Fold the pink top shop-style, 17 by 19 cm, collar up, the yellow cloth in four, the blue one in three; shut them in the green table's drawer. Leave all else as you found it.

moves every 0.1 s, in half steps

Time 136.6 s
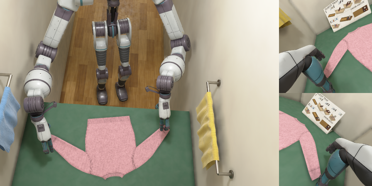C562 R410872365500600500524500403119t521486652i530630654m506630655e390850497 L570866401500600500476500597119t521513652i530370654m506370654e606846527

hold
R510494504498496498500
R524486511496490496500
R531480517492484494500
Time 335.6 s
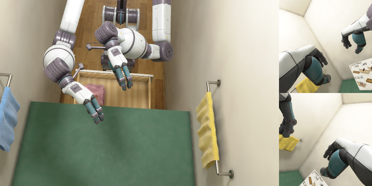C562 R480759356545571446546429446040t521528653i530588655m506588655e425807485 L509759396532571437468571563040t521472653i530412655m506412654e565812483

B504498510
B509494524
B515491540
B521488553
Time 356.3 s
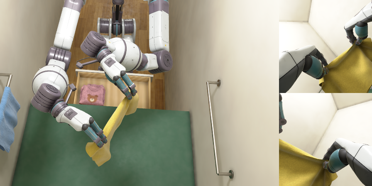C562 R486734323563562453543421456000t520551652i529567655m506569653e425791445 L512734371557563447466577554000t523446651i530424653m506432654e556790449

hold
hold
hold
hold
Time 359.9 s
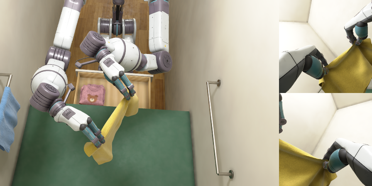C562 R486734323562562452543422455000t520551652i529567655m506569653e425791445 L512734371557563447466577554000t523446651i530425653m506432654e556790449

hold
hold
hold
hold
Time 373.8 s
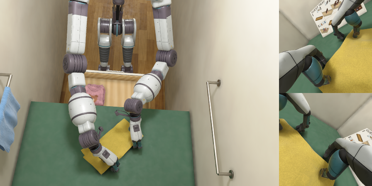C562 R496890335501599486583491444047t522524653i530592655m506592654e441824461 L534890372507599493473509596046t521475653i530409654m506409654e582850500

R510500490 L506500488
R510498490 L506498490
R510498492 L506498490
R508498492 L506498492
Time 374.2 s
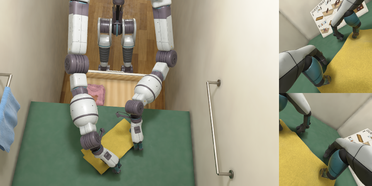C562 R499890333501599486583491444047t522524653i530592655m506592654e444821459 L536890369507599493473509596046t521475653i530409654m506409654e581849499

R506498494 L506500494
R504498494 L506498494
R504500494 L504498494
R506498494 L504498494
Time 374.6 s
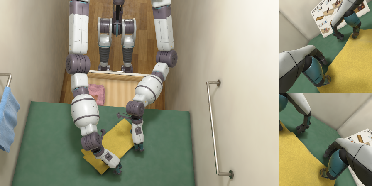C562 R500890332501599486583491444047t522524653i530592655m506592654e446819457 L537890368507599493473509596046t521475653i530409654m506409654e582848498

R506494494 L504496494
R504484494 L506482492
R506470492 L508468492e512488488
R506460492 L506460494
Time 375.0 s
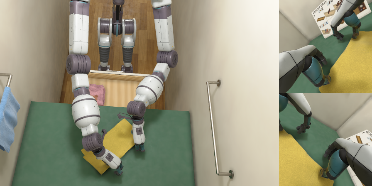C562 R501886330501599485583491444047t522524653i530592655m506592654e447818456 L538886366507599492473509596046t521475653i530409654m506409654e583847497

R504460496502502500500 L506460496500502500500
R500462500502508498500 L502462498500508500500
R498462502500516496500 L502460498498516502500
R494460506500520494500 L500458500498522502500
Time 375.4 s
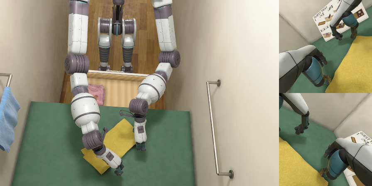C562 R502877330501599486579490439047t522524653i530592655m506592654e444819457 L539877366507599491479510597046t521475653i530409654m506409654e586845495

R490458510502524494500 L502456500498524502500
R484456511502524494500 L500454500498526504500
R479458515500524494500 L500460500498526504500
R471462521500524496500 L498464500498526502500
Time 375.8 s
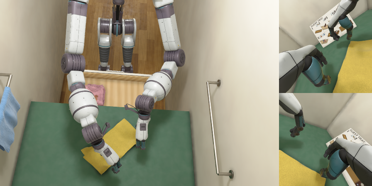C562 R498868332503599487566488426047t522524653i530592655m506592654e437825462 L539868366503599488497512599046t521475653i530409654m506409654e594841495

R469464523502524496500 L498464500498524502500
R465470525502522494500e459522524 L496468498498522504500
R465476527502520494500e457520524 L496476500500522504500
R465484529502518496500 L496482500500520502500
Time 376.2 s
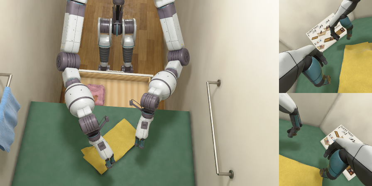C562 R492862337504599487553486417047t522524653i530592655m506592654e429831468 L538862365500599487513513598046t521475653i530409654m506409654e599838494

R467482527500518496500 L496482498498518502500
R467486527502516498500 L496484498498516504500e518484495
R469490525502512498500 L496490500500514502500e516486495
R481494513500508498500 L496494500500508502500e508492496
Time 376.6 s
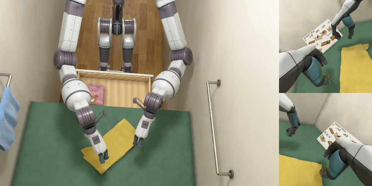C562 R484858343506599487541485410047t522524653i530592655m506592654e423835473 L537858365497599486527514595046t521475653i530409654m506409654e603835493

hold
R500500500 L500500498
R500498498
hold
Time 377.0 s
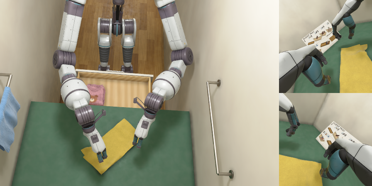C562 R483858344506599487540485409047t522524653i530592655m506592654e423836474 L536858365496599486528515595046t521475653i530409654m506409654e603834493

hold
R500500500 L500502500
R500502500 L500504502
hold
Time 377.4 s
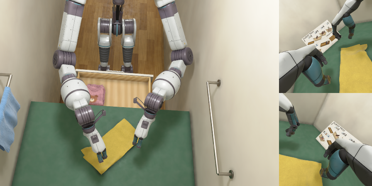C562 R483858344506599487540485409047t522524653i530592655m506592654e423836474 L536858365496599486527514595046t521475653i530409654m506409654e603835493

hold
hold
R496500502502508500500t500501500i500499500m500499500 L498502494500506500500t500499500i500501500m500501500
R492502504504516500500t500503500i500498500m499500500 L496506490502510500500t500496500i500502500
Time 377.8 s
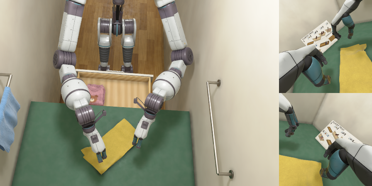C562 R482858344505599487536486408046t522525653i530591655m506591654e423836474 L536859365496599486530514594045t521475653i530409654m506409654e603834493

R492506504504520500500t500507499i500496499m500499500 L496506488502512500500t500499500i500501500
R490508504502522500500t499500500i500499500m500501500 L495506486500514500500
R490508506502524500500m500499500 L495510486500514500500
R490510506504524500500t500497501 L493510486502516500500
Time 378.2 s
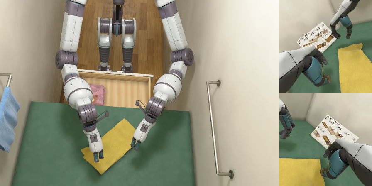C562 R480860345504599489520488403044t521526653i530590654m506591654e425839476 L535861362495599488540513591044t521474653i530410654m506410654e603832490

R490514506504526500500 L493508484502518500500
R490518506504530500500 L495508482502518500500
R490524506506532500500e508504502 L495512482502518500500
R490526506506532502500e496494496 L493510480502520502500
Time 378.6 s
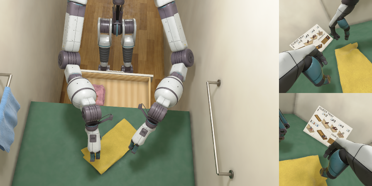C562 R478864347502600492497492400044t521526654i530590654m506590654e429841478 L534863358493599490552512584044t521474653i530410654m506410654e602829485

R488526504504534502500e502496496 L491512480502520502500
R492532506504534500500e508498496 L491512480502522500500
R492536508506534500500e506496492 L493514480502522500500
R492534504506534500500e512494490 L493508478502522500500
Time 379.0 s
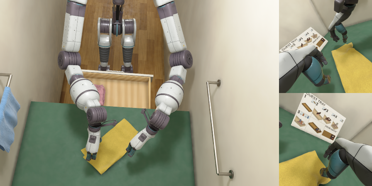C562 R475871348500600495472496404044t521526654i530590654m506590654e429840477 L532865353491599493565511575044t521474653i530410654m506410654e598825479

R492534504506534500500e512492488 L493510480502520500500
R494536506506534500500e508490488 L493512480502520500500
R492534504504530500500e512494490 L493512482502520500500
R494534504504524500500 L493510482502518500500
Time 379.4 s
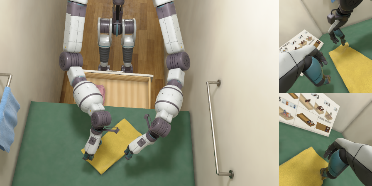C562 R474878349500600499452499413044t521526654i530590654m506590654e432838474 L530867350490599496575510565044t521474653i530410654m506410654e592820473

R494536506 L493510484502516500500
R496538506 L495508484502516500500
R496538504500500500500 L495506486502514500500
R498536502 L495506486500512500500
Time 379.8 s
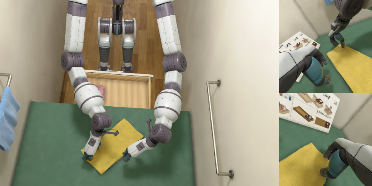C562 R473886350500600500447500415044t521526654i530590654m506590654e434840476 L529869346490599499582509556044t521474653i530410654m506410654e585816467

R500534502 L495508486500512500500
R500530500 L496506488502512498500
R500518500 L498502494
L498500498500502500500
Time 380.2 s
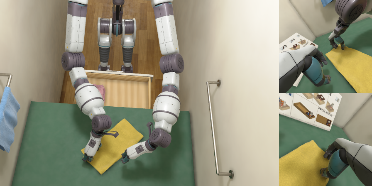C562 R473892350500600500447500415044t521526654i530590654m506590654e435841477 L528871344490600500586509549044t521474653i530410654m506410654e580812463

hold
hold
Ri500501500 L502500500
hold
R498500502t500500499
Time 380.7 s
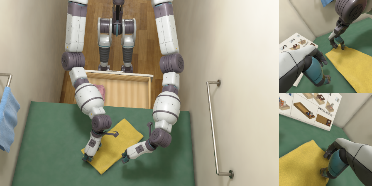C562 R473892350500600500447500415044t522526654i530590654m506590654e435841477 L528871344490599500586509549044t521474653i530410654m506410654e580812463

R494500506
R492500508
R492500510
R494502510
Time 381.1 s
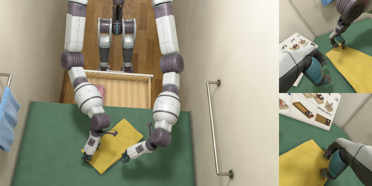C562 R471892352500600499447500415044t522526653i530591654m506590654e433842478 L528871344490599500586509549044t521474653i530410654m506410654e580812463

R494502510t500501500i500499500
R492500510t500505500i500496500m500499500
R492500510
R492500510m500498500
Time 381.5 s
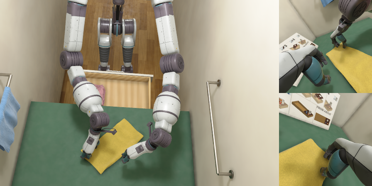C562 R470892354500600500447500415039t522530653i530588654m506590654e431843480 L528871344490599500586509549044t521474653i530410654m506410654e580812463

R492502510
R492502510t499500500m500498500
R492500510t499499500
R492502510
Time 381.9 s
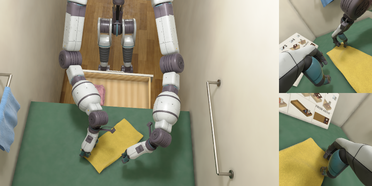C562 R468892356500600500447500415036t522531653i530587654m506588654e429845482 L528871344490599500586509549044t521474653i530410654m506410654e580812463

R492502510
R494492508e486498503
R498476506t499498501
R502464502
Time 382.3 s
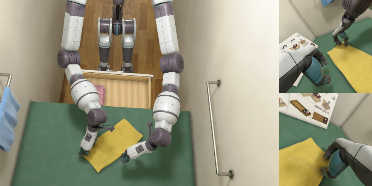C562 R467890358500600500447500415037t522530653i530587654m506587654e427845483 L528871344490599500586509549044t521474653i530410654m506410654e580812463

R504466504t500497500i500503500m500502500
R512470512t500497500m500503501
R523470523t500497500i500503500
R537472534
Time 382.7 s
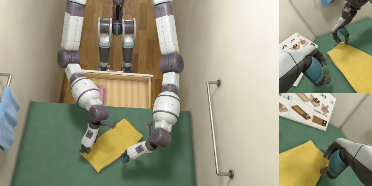C562 R469882360500600499447500415043t522527653i530590654m506590655e427845483 L528871344490599500586509549044t521474653i530410654m506410654e580812463

R546478542
R548486546
R546492542e512512512
R541498536
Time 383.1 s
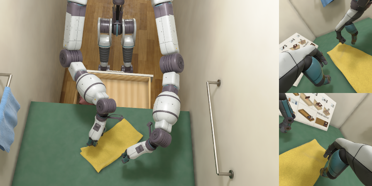C562 R478879369500600499447499415044t521526653i530590654m506590655e430848487 L528871344490599500586509549044t521474653i530410654m506410654e580812463

R537506532
R533510529
R529510525
R521506517
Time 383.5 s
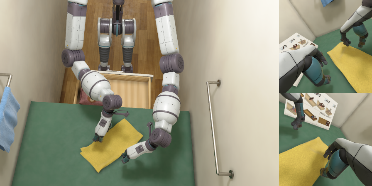C562 R486880376500600499447499415044t522526653i530590654m506590655e433851490 L528871344490599500586509549044t521474653i530410654m506410654e580812463

hold
hold
R498502500
hold
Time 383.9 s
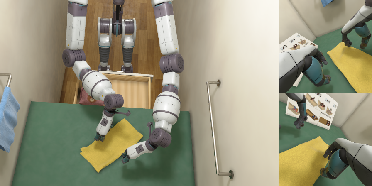C562 R488881377500600500447500415044t522526653i530590654m506590655e433851490 L528871344490599500586509549044t521474653i530410654m506410654e580812463

hold
hold
R500498500
hold
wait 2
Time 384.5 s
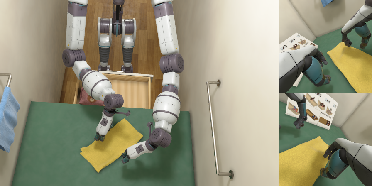C562 R488880377500600500447500415044t522526653i530590654m506590655e433851490 L528871344490599500586509549044t521474653i530410654m506410654e580812463

R500502504 L486504507500504498500
R498504506 L473508517500508496500
R494506510 L465512521502510496500
R494506510 L463514521502510496500
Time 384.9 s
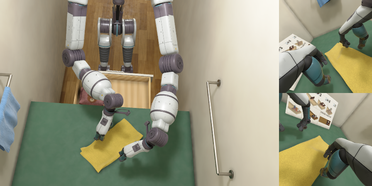C562 R487881378500600500447500415044t522526653i530590654m506590655e432852491 L524872347492600501589507545044t521474653i530410654m506410654e579813463

R496506510 L461518522502512496500
R496508508 L463526523502512494500
R496506508 L465530521504514494500
R496504506 L467534519504514494500
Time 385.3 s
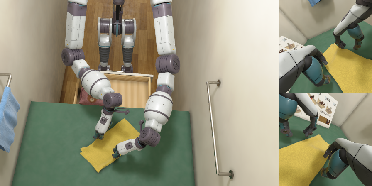C562 R486883380500600500447500415044t522526653i530590654m506590655e431853493 L517877351495600503592503538044t521474653i530410654m506410654e574814462

R496504504 L469536517502510496500
L477540515
L484540511500502498500
L492538506
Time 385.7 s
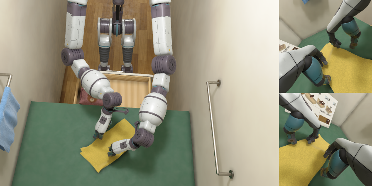C562 R486883381500600500447500415044t522526653i530590654m506590655e431853494 L511886355499600505595500532044t521474653i530410654m506410654e569816463

L496534502
L498532500
L502518496
L506504492
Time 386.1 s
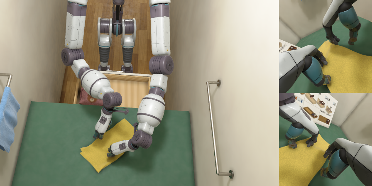C562 R486883381500600500447500415044t522526653i530590654m506590655e431853494 L510892355499600505595500532044t521474653i530411654m506410654e565816462

L508502492
L508502492
L508502492
L508502492
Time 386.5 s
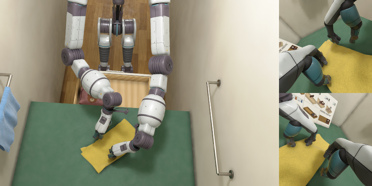C562 R486883381500600500447500415044t522526653i530590654m506590655e431853494 L512892354499600504595500532044t521474653i530410654m506410654e564814461

L508502492t500500501m500500501
L508502490500500500500i500499500
L508502490
L508502492
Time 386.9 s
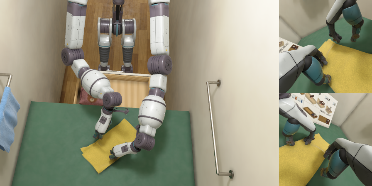C562 R486883381500600500447500415044t522526653i530590654m506590655e431853494 L513892352498600504595500532043t523473654i530410654m506410655e562812459

Lt498501500
Lm499500500
L502502498t498502500i500501500
hold
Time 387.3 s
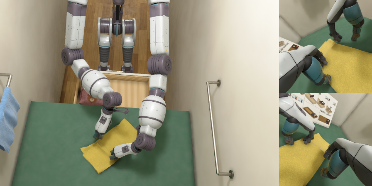C562 R486883381500600500447500415044t522526653i530590654m506590655e431853494 L514892351498600504595500532044t522474654i530410654m505410655e562811459

hold
hold
R504504496 Lt500500499
R506510492498500498500
R508514490 L500504500
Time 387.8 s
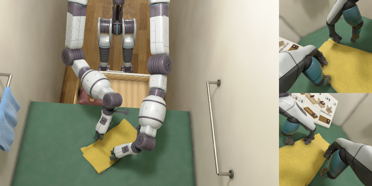C562 R486884380501600499447500415044t522526653i530590654m506590655e431853494 L514892351498600504595500532044t521475653i530410654m505410655e562811459

R508516492498500496500
R508518492498500496500e492498498
R504522494498500496500e482494495 Lm501499499
R502520496e480494495
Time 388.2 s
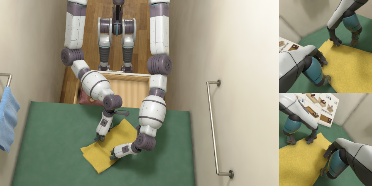C562 R488889378503600498447500415044t522526653i530590654m506590655e430852493 L514892351498600504595500532044t521475653i530410654m506409654e562811459

R500518498e484494495 Lm501500500
R500518500e490498500 Lm500499500
R500514500e496500502 Lt501496500i500502500m500500501
R500510500 Lt501494499i500504499m500501500
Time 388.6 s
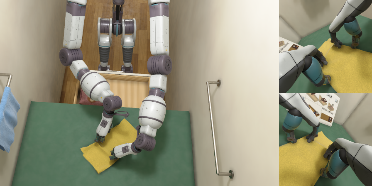C562 R488892379503600498447500415044t522526653i530590654m506590655e428852492 L514892351498600504595500532044t521474653i530410654m506409654e562811459

hold
Lt500497500
Lt500500501
Rt500502500i500499500m500498500 Lt500499500m500501500
R500504500t500506500i500496500m500495500 L502504500t500491498i500506499m500504499
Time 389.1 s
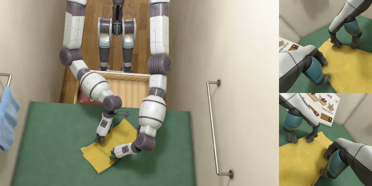C562 R488892378503600497447500415042t522527653i530590654m506590655e428852492 L514892351498600504595500532037t522469652i530414653m506410654e562811459

R502506502 Lt501482496i500512498m500507499
Rt500505500i500495500m500495500 L504504500t502479494i500513497m500509498
R504506506t500504500i500495500m500499500 L506504500t502483496i500511498m500508499
R506506508t500504500i500495500 L508502500t501489497i500508498m500508499
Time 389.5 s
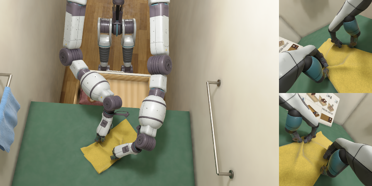C562 R488892379503600497447499415034t522532653i530584655m506589655e428852493 L514893351498600504595500532007t524450648i530428651m506417652e562811459

R506506508t500504500i500495500 L508502500
R504506506t500504500i500495500m500498499 L508502500t500493498i499506499m500507499
R504506506t500504500i500495500m500498499 L506502500t500492498i499507499m500507499
R504506506500502498500t499504500i500495500 L506502500t500491497i500508498m500507499
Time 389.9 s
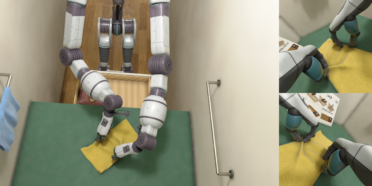C562 R489892380503600497447499415027t522538653i530578655m506591655e428852493 L515892352498600504595500532003t523449649i529429652m506421653e563812460

R506506506t499504500i500495500m500499500 L508502500t500490497i500509498m500508499
R506506506t500504500i500494500 L510502500t500489496i500510497m500508498
R504506506502500500500t500504500i500493500 L510504500t500488496m500508498
R504506506t500504500i500497499 L510504500t501487496i500510497m500509498
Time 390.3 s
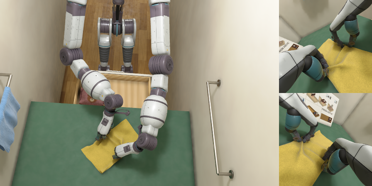C562 R489892381503600496447499415021t522542653i530576656m506591655e429853494 L516892352498600504595501532003t523449649i530430653m506422654e564813460

R504506508t500504500 L510502500
R506506508t500504500 L510502500t500486495i500512496
R506504506t500504500 L512504500m500510497
Rt500504500 Lt500485494i499513495
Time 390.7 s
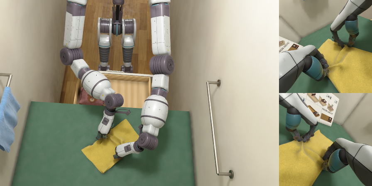C562 R490892382503600496447499415017t522546653i530577655m506591655e429853495 L517892353498600504595501532002t524449650i530430653m506423654e566813461

R502504504t500504500
R502504502t500504500 L508502498
Rt500504500
Rt500505500
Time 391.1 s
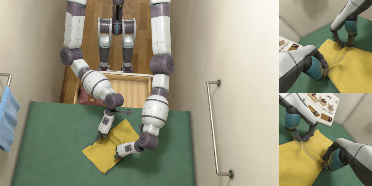C562 R490892382503600497447499415012t522551654i530576655m506591655e429853495 L518892353498600504595500532002t524449650i530430653m505425654e566814461

Rt500505498i499495498m500498499 Lm501509496
Rt501514495i499489497m500495499
Rt502521491i499485495m500491498 Lm501509497
Rt502521490i500486495m500492498
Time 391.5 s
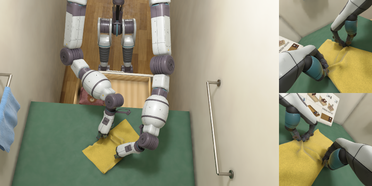C562 R490892382503600497447499415000t521559651i530571654m506584653e429853495 L518892353498600504595500532001t524449650i530430653m506426654e566814461

Rt503519491i500486494m500494498
Ri499485494 Lt501484494i500514495
L502504498
hold
R500504500 Lt500483494
Lt500483493m500508497
hold
Lt500482493i499515494
